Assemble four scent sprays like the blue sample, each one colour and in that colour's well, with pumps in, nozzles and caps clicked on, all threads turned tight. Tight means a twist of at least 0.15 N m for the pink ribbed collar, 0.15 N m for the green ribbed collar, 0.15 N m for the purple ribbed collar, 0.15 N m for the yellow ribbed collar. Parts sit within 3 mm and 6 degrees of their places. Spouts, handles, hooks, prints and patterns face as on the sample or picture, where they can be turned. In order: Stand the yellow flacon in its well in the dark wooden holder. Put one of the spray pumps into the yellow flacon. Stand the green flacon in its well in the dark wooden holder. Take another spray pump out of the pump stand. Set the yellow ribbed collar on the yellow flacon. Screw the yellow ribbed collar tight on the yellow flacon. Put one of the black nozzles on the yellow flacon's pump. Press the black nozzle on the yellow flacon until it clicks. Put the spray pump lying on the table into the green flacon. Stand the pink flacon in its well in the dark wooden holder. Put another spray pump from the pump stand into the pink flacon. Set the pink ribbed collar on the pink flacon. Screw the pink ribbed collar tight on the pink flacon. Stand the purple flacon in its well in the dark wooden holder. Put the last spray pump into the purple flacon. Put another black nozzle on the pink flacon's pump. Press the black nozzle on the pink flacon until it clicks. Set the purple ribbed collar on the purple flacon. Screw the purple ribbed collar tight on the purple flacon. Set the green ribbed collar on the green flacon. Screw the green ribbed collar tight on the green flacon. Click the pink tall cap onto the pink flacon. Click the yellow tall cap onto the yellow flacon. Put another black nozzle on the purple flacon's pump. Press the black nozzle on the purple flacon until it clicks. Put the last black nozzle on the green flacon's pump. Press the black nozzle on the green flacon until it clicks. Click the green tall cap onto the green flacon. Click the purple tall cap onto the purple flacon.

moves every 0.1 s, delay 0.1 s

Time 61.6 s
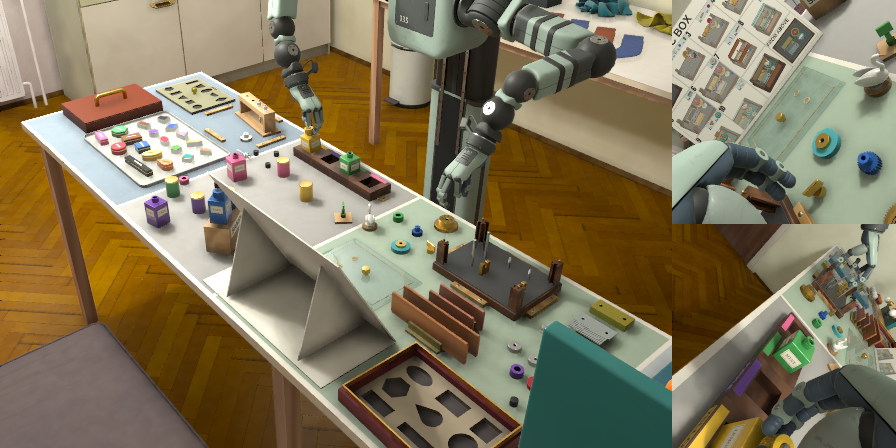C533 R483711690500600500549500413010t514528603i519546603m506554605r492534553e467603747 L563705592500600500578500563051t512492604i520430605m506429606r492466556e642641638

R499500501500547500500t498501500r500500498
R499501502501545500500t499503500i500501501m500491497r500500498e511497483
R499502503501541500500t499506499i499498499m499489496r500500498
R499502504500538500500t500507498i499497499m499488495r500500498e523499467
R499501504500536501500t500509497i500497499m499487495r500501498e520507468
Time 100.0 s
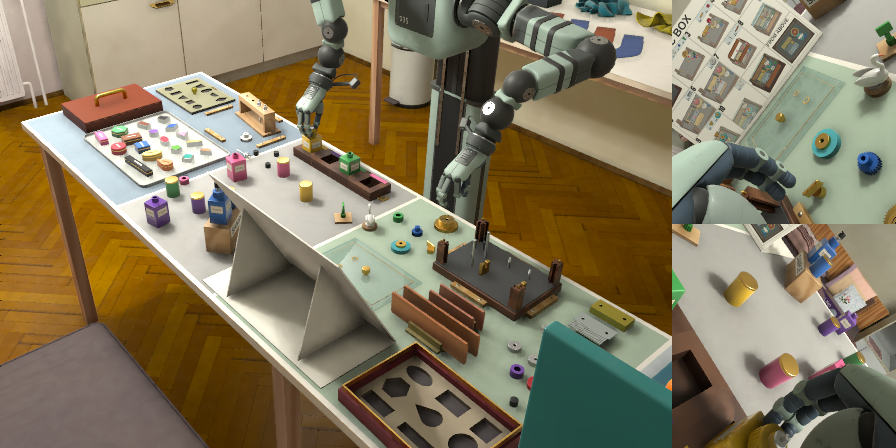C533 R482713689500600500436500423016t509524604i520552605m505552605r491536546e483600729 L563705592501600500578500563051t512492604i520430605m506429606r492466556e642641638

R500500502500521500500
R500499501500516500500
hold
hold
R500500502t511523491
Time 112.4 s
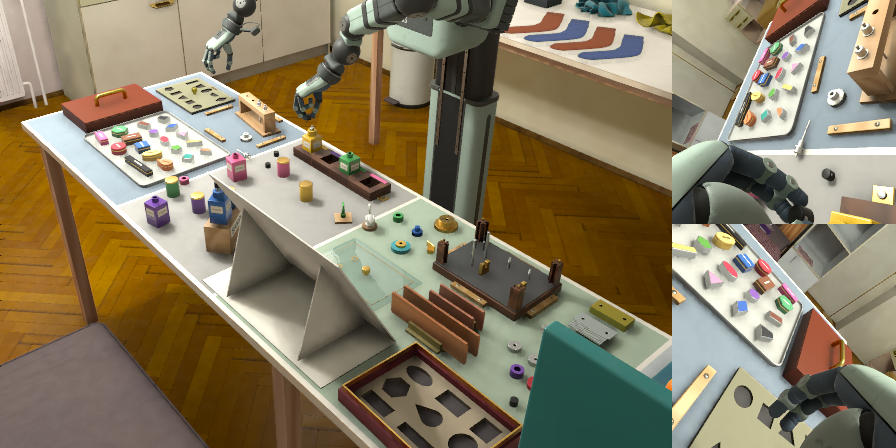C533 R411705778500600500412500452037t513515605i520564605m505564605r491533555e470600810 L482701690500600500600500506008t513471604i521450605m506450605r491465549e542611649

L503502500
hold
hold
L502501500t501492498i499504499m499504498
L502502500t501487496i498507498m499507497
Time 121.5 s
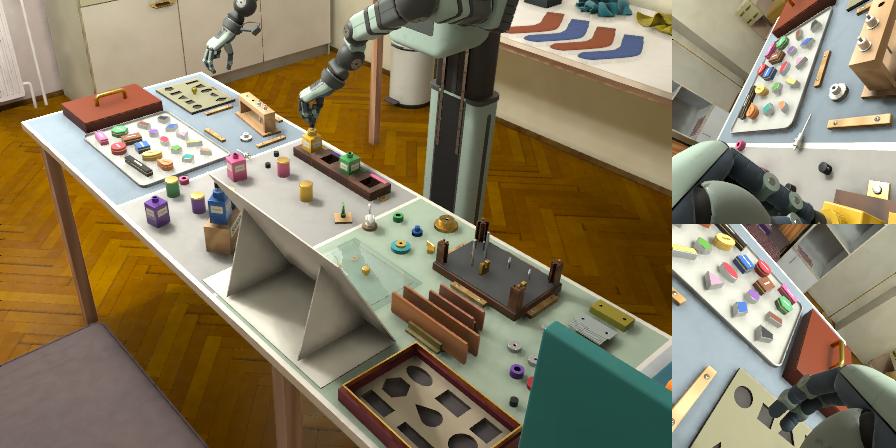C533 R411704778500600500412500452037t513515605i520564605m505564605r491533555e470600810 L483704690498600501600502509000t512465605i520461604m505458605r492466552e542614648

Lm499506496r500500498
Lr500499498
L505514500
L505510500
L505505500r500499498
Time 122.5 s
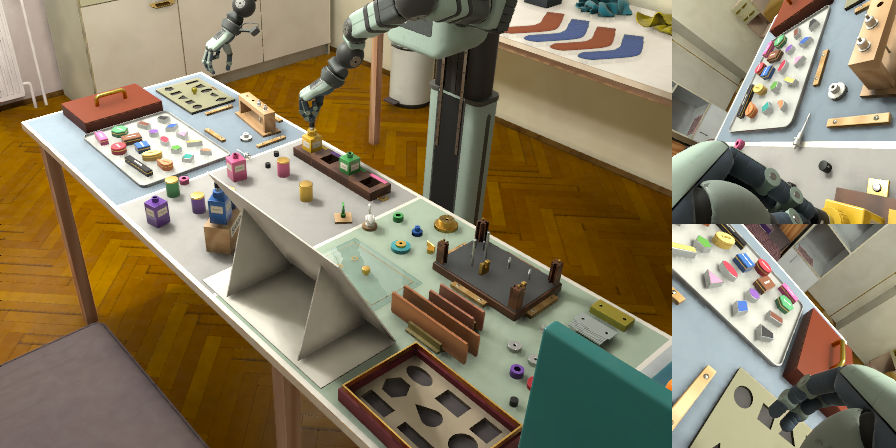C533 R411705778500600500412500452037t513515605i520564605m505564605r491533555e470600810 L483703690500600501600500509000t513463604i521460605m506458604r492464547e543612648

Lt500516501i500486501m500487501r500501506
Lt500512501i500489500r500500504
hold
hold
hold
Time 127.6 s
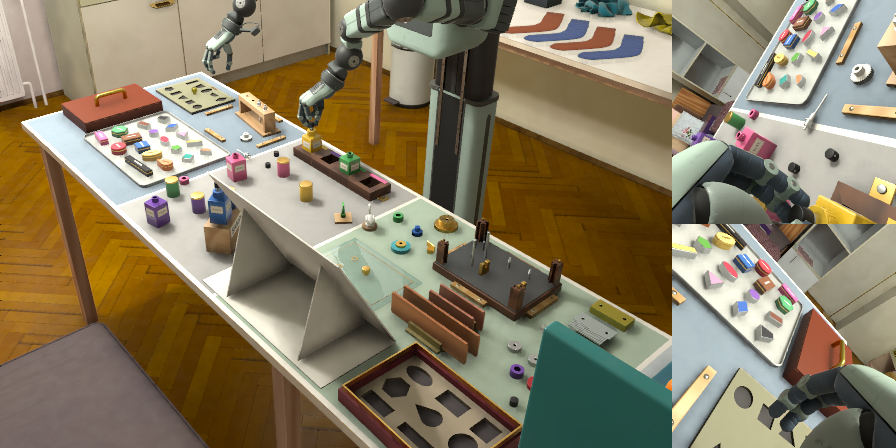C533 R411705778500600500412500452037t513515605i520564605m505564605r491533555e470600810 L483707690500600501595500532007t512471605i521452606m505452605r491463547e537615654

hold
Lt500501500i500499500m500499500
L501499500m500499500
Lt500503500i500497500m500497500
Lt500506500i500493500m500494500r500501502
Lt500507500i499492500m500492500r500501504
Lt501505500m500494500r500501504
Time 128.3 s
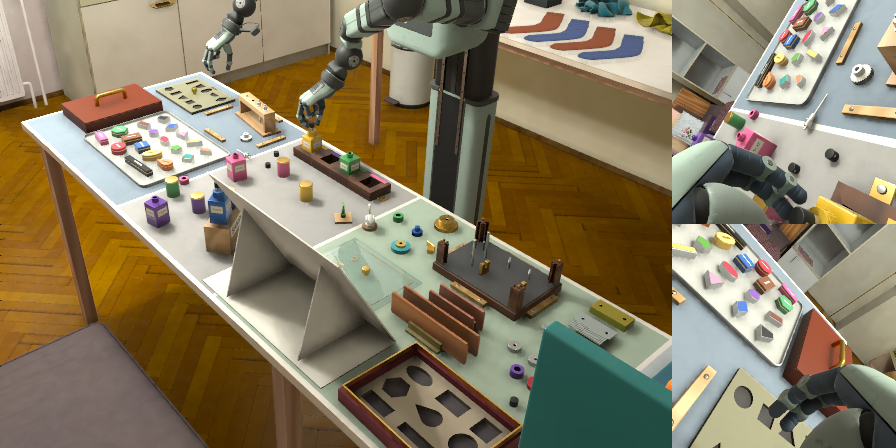C533 R411705778500600500412500452037t513515605i520564605m505564605r491533555e470600810 L483706690500600501595500532018t512477605i521446606m505446605r492464548e537615654

Lt501502499m500497500r500501505
Lr500501504
Lr500501504
Rt500497501i499504501m500496498
Rt500490501i497512501m499483489
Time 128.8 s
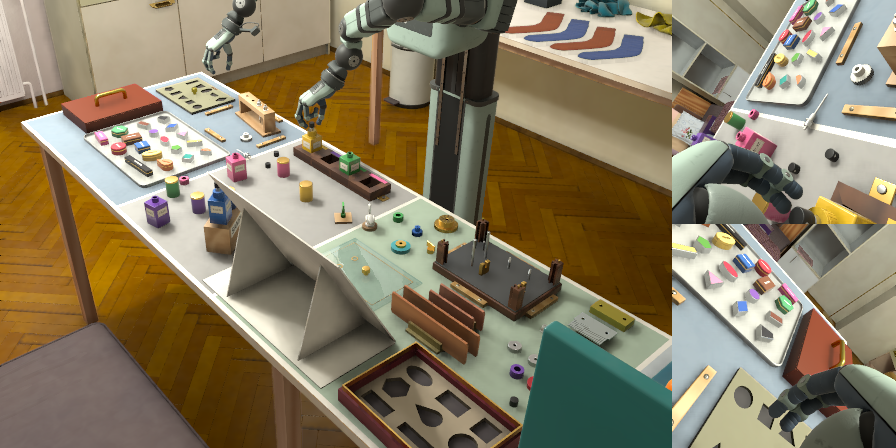C533 R411705778500600500412500452037t513515605i520564605m505564605r491533555e470600810 L483706690500600501595500532025t513480604i520441606m505442605r492466554e537615654

Rt500482500i496520500m499477476
Rt500479498i495520498m500478465
Rt500484497i495513497m501489470
Rt500491498i498505498m501496482
Ri498502499
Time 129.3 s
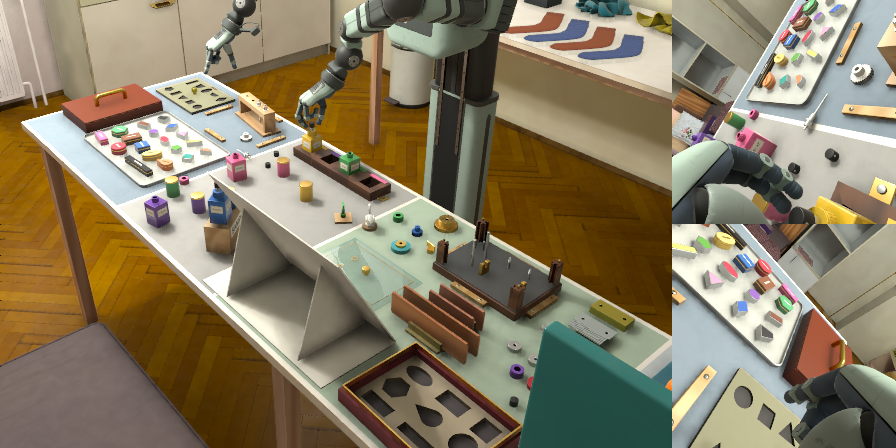C533 R411705778500600500412500452058t513492604i514588604m505537567r491533555e470600810 L483706690500600501595500532025t513480604i520441606m505442605r492466555e537615654

Rm500500497
hold
R502499499m500500499
R504499494501500501500 L502496500
R506498487502500501500t500502501i500494502 L502493500
R510498476504499502500t500505501i500490501 L502489499
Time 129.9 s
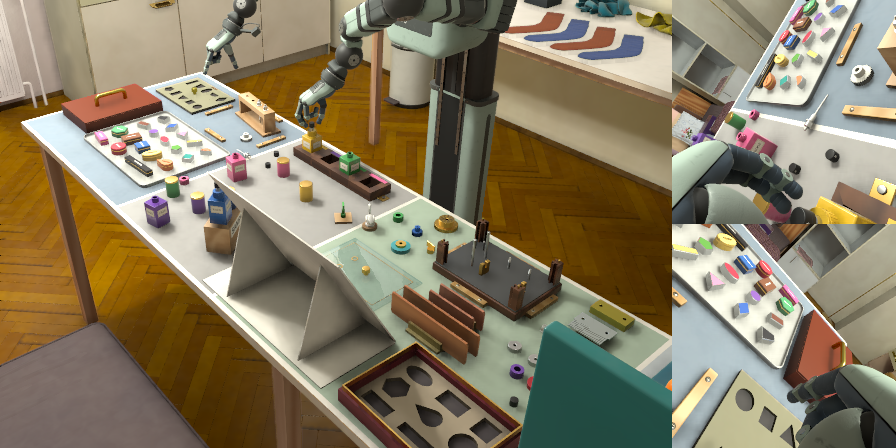C533 R412705776500600501412500452061t512489603i513589604m505537562r491533555e470599809 L483706690500600501595500532025t513480604i520441606m505442605r492466555e537615654

R514498464505498503500t500508501i500488501 L504485497
R518498455506498504500t500510501i500489500 L509484490
R520498449507498504500t500510501i500490500 L516485482
R521497446508498504500i500489500 L524490473e526493474
R521498445508498505500t500506499i500489500 L531495465e534498467
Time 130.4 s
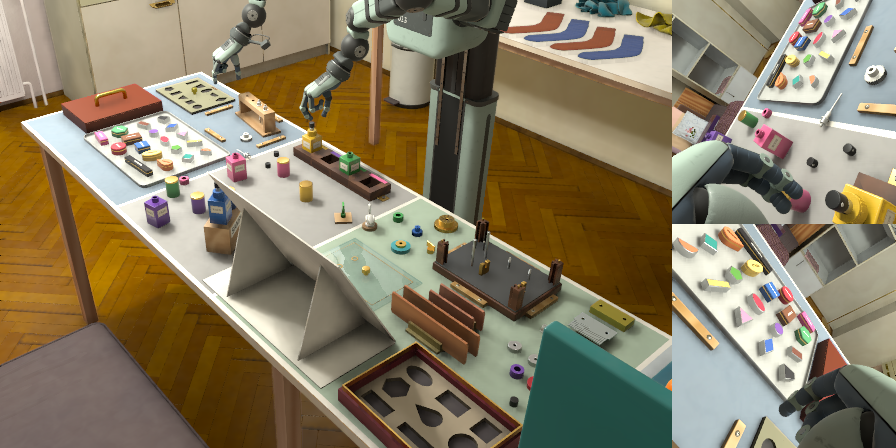C533 R419704755493599512414500450040t513502606i513571605m505537562r491533555e466595793 L488698685499600501595500532025t513480604i520441606m505442605r492466555e542609650

R521499446507498505500t500507499i500490500 L535498460e542501464
R521499447507498504500t500508499i500495500 L536499459e550503464
R520500447507498504500t500509500i500496500 L537500459e557506466
R520501447507498505500t500510500 L537500458e563510470
R521504448507498505500t500502500i500496500 L536500458e567513476
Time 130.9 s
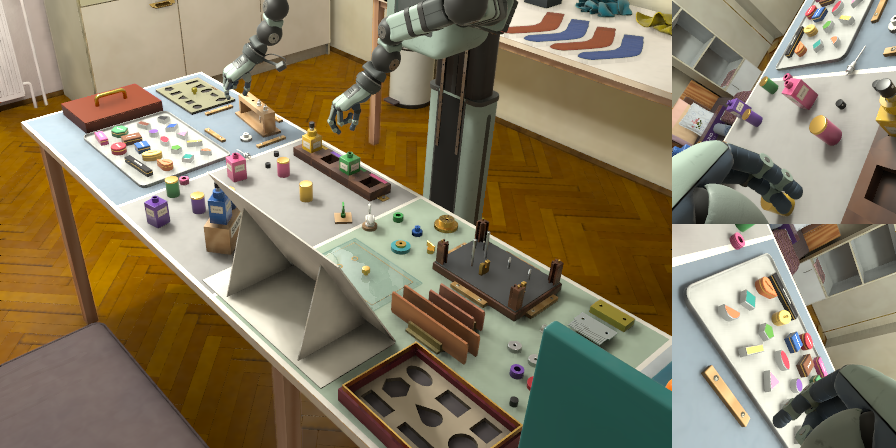C533 R429704725484595526416500446023t513513605i513560605m505537562r491533555e468594758 L506698662499600501595500532025t513480604i520441606m505442605r492466555e567609631

R520508449507498505500t501505499i501492498m500500498r500501498 L536500458e569515483
R519514451507498505500t500501500i499500500m500499500r501500500 L536500458e569516491
R518520454506498505500t500501500i500501500m500500501 L536500458e568520498
R516525460505499504500t500504500i500499500m500500501r500500501 L537500459500500499500e565522505
R513526466504499503500t500502500i500502500 L537501460e558525510
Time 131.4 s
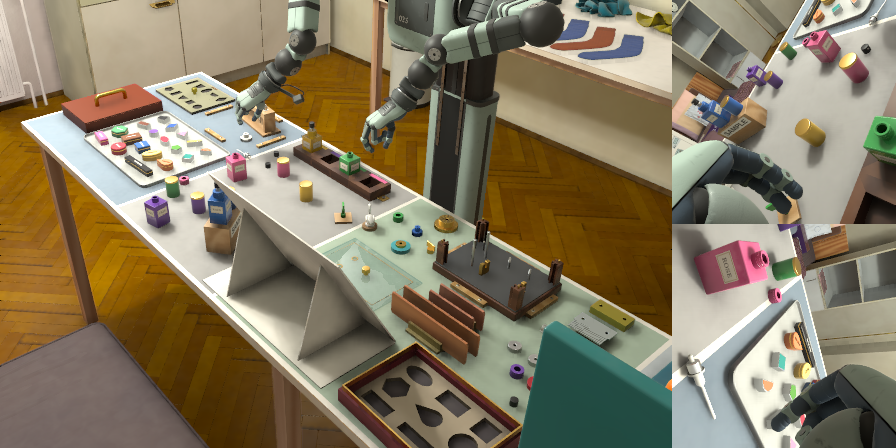C533 R439711698474589537418500443017t513517604i513558605m505536562r492534555e481606727 L526698638499600501595501532025t513480604i520441606m505442605r492466555e606618624

R509523476503499502500e509534482 L536502461
R506517485502499502500e503527491 L536503460
R502509494e500517496 L535504460
L535506460
L535507459
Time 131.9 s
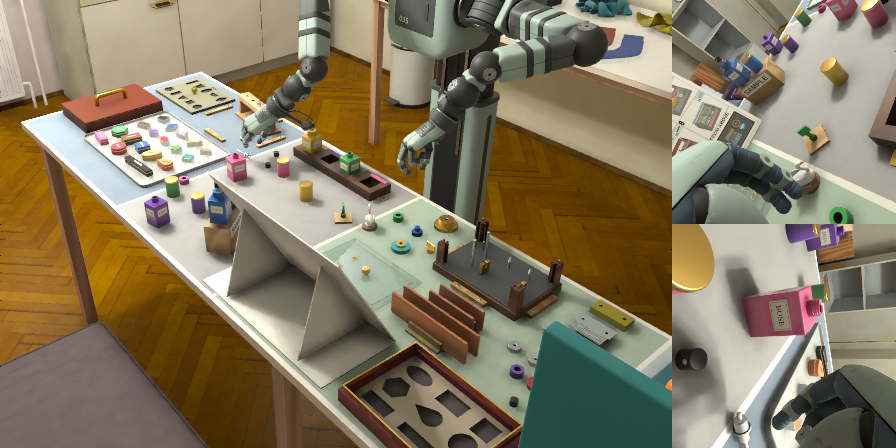C533 R443721688471587541418500442016t513519604i513559605m505536562r491534555e486621718 L545700615499600501595500532025t513480604i520441606m505442605r492466555e633632632

L535507460
R500499501 L531506465
L526505471500500500500
L518504479
L512502488
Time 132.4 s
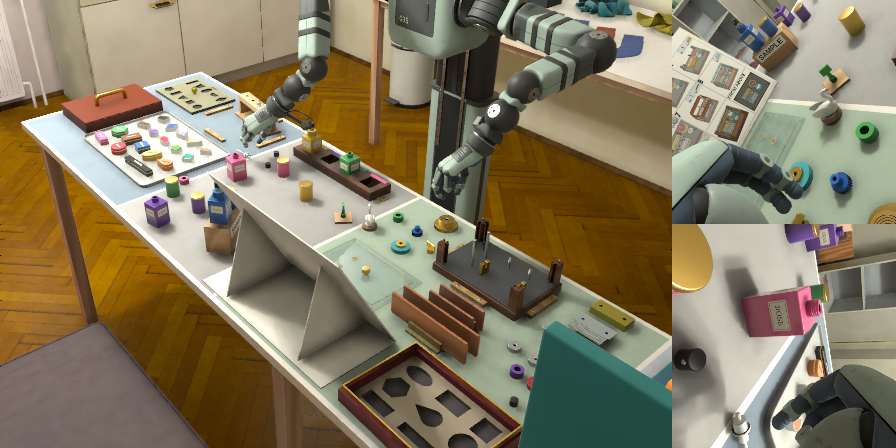C533 R443721688471587541418500442016t513519604i513559605m505536562r491534555e486621718 L562704595499600502595500532025t513480604i520441606m505442605r492466555e641638637

L505500495
hold
L500499502
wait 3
R500500502 L500499502
R499500502 L499499503
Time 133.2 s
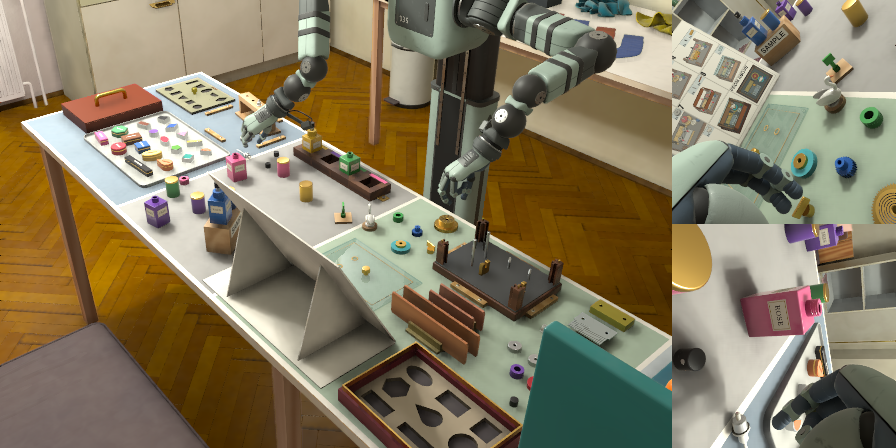C533 R443720688471587541418500442016t513519604i513559605m505536562r491534555e486621718 L564705593499600501595500532025t513480604i520441606m505442605r492466555e641638637

hold
hold
R500499502
hold
R499501501
R496504499
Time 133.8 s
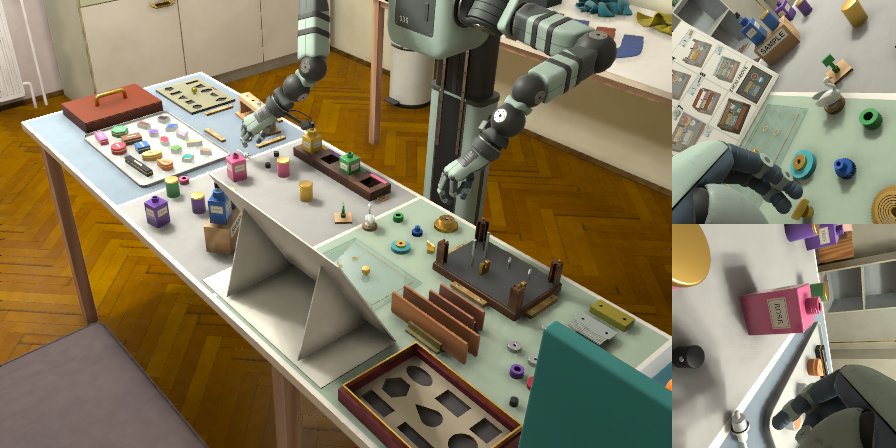C533 R442721688471587541418500442016t513519604i513559605m505536562r491534555e485621718 L564705593499600501595500532025t513480604i520441606m505442605r492466555e641638637

R494509498
R494515498
R495517498t500503500i500498500
R497514500t500505500i500496500
R500509501
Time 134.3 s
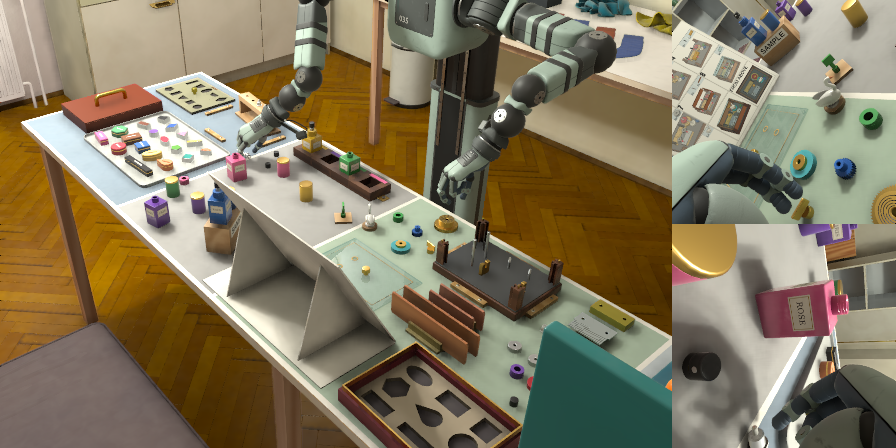C533 R439728687471587541418500442014t513520604i513558605m505536562r491534555e485628717 L564705593499600501595500532025t513480604i520441606m505442605r492466555e641638637

Rt500504500i500496500
R500500501t499504500i500496500
Ri500496500
Rt499504500i500496500
Rt500504500i500496500
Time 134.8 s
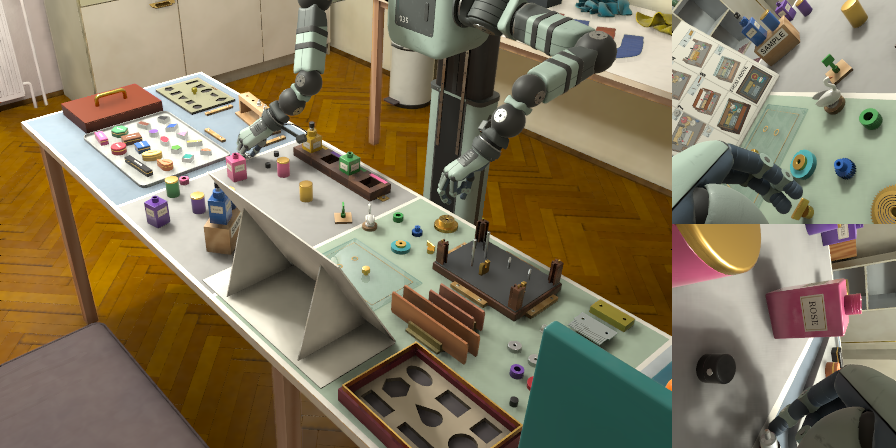C533 R439729686471587541418500442005t512526604i513552605m505536562r491534555e485631717 L564705593499600501595500532025t513480604i520441606m505442605r492466555e641638637

Rt500504500i500496500
Ri501495500
Rt501503499i501496499
Rt501505498i501495498m500500498r500500498
Rt501507498i501493498m500500497
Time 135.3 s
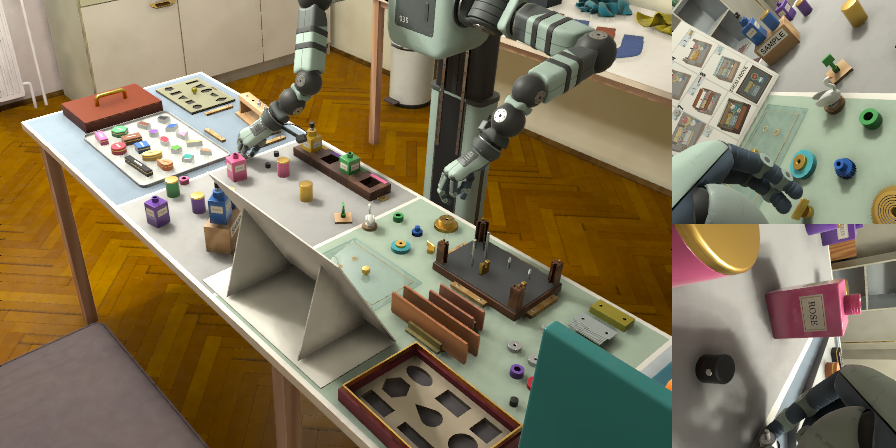C533 R439729686471587541418500442002t512528605i513550606m505536562r491534555e485630717 L564705593499600501595500532025t513480604i520441606m505442605r492466555e641638637

R500497502r500500497
R500491502m500500497
R503481500499499499500r500500498
R508470499496499497500t500506499i500495499m500500498r500501498
R513463497493499495500
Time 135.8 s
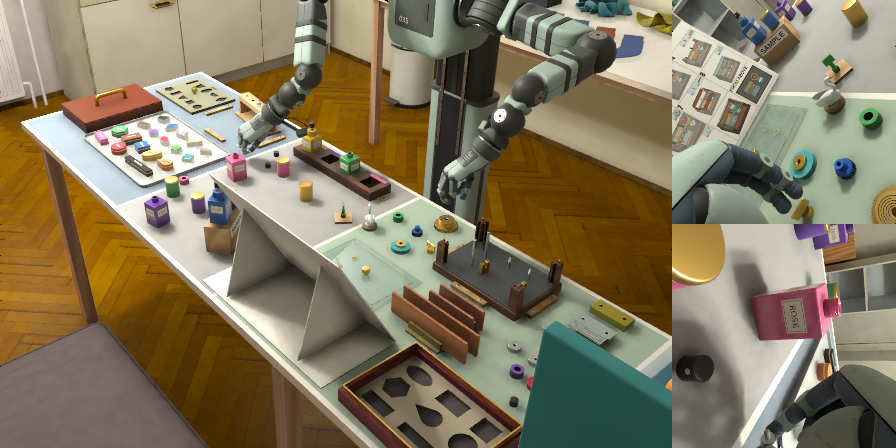C533 R440724686472588539419500441001t513529605i513549606m505537558r491534552e485626718 L564705593499600501595500532025t513480604i520441606m505442605r492466555e641638637

R519460495490498492500i501495498
R524460494488497490500i501494498
R526464493487497490500
R528469492486497489500e490472527
R528474492486497488500
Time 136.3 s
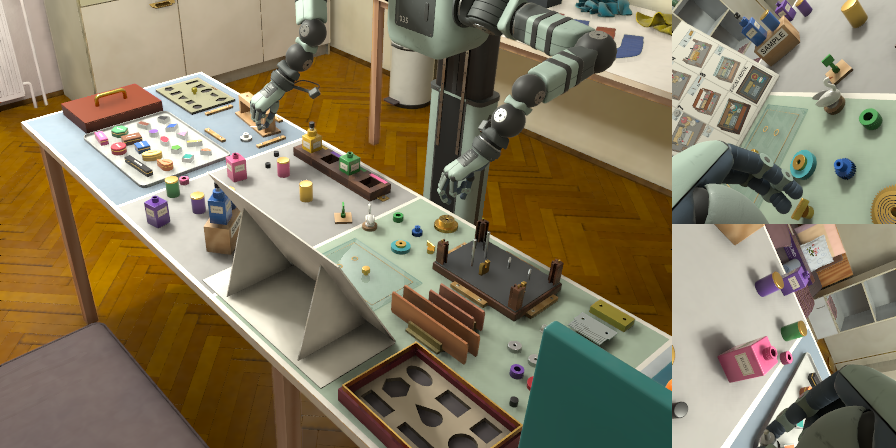C533 R453704681485597518422500438001t512529605i513549606m505537557r491535551e482603728 L564705593499600501595500532025t513480604i520441606m505442605r492466555e641638637

R527480492486497488500
R528485492486497488500
R528489492486497487500
R528491492486497487500
R527492492486497488500
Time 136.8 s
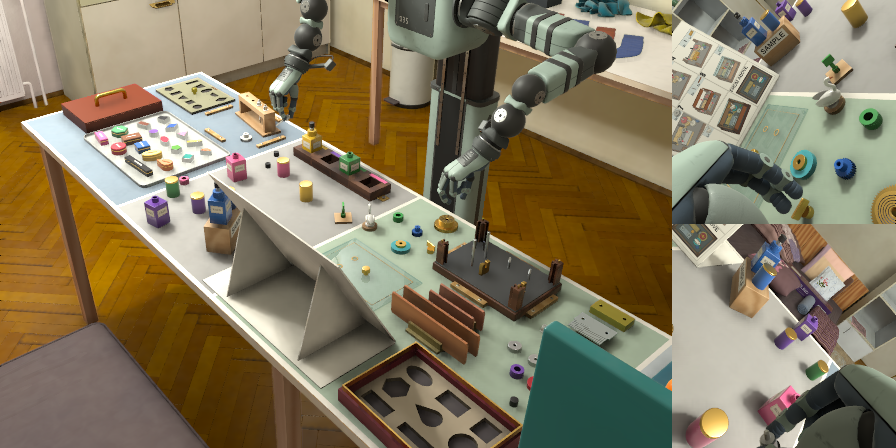C533 R469695675508599492425500433001t512529605i513549606m505537557r491535551e475596741 L564705593499600501595500532025t513480604i520441606m505442605r492466555e641638637

R527493492487497487500
R528494492487497487500
R527495492487497487500
R527495492487497487500
R528496492487497487500
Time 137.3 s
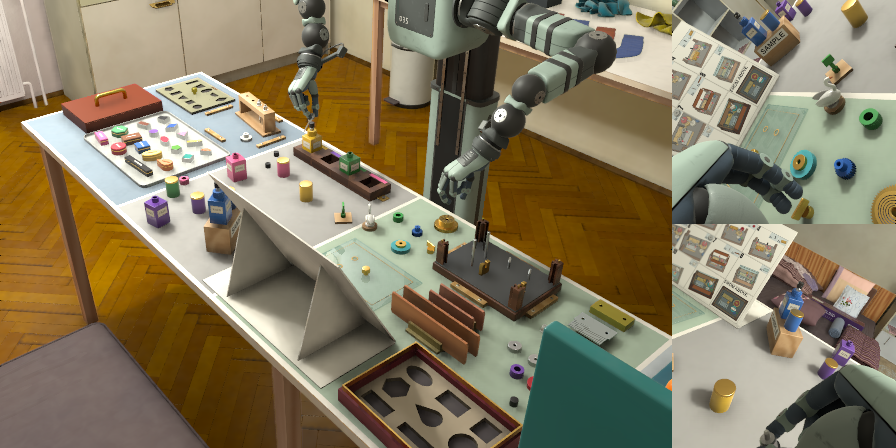C533 R485691669532589469429501429001t512529605i513549606m505537557r491535551e468599749 L564705593499600501595500532025t513480604i520441606m505442605r492466555e641638637

R528496491487497486500
R528496491488497486500
R526498492488497487500
R524501492489497488500
R520504494491498490500
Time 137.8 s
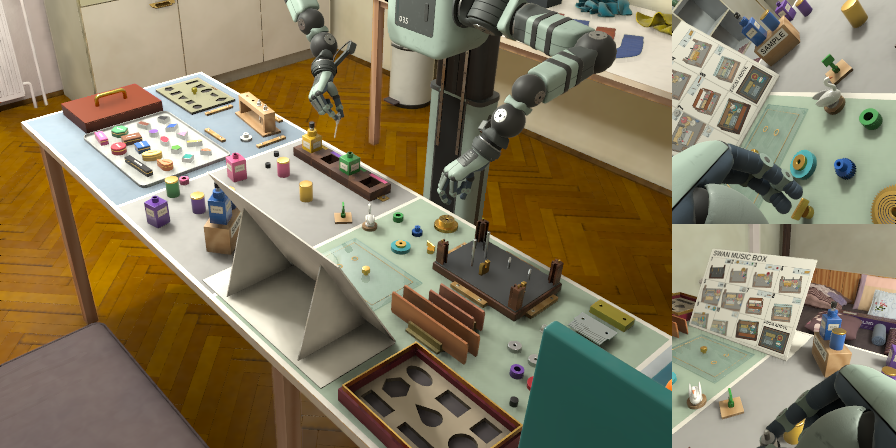C533 R501689663554569453434501425001t512529605i513549606m505537557r491535551e462611752 L564705593499600501595500532025t513480604i520441606m505442605r492466555e641638637

R515508496493499492500e493530499
R509510498495499495500e495525499
R504510500
R502507501
hold
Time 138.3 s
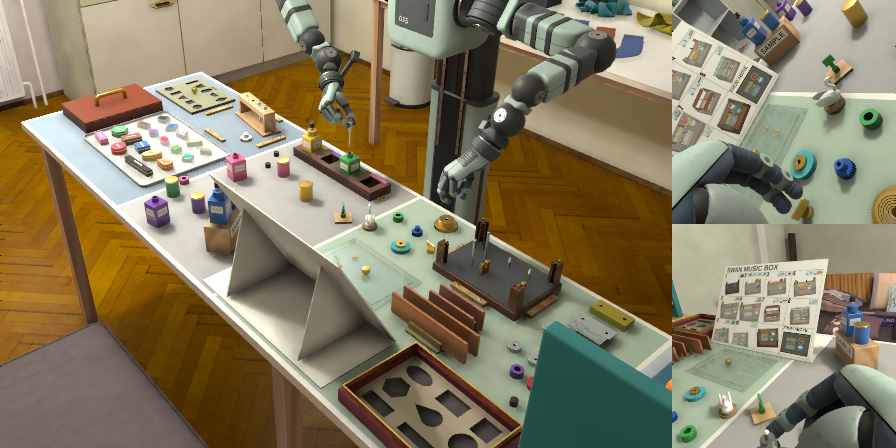C533 R507693661562559448435501424001t512529605i513549606m505537557r491535551e459624751 L564705593499600501595500532025t513480604i520441606m505442605r492466555e641638637

hold
hold
R500501502500500499500
R500503501
R500507500501500499500
R500511500501500499500
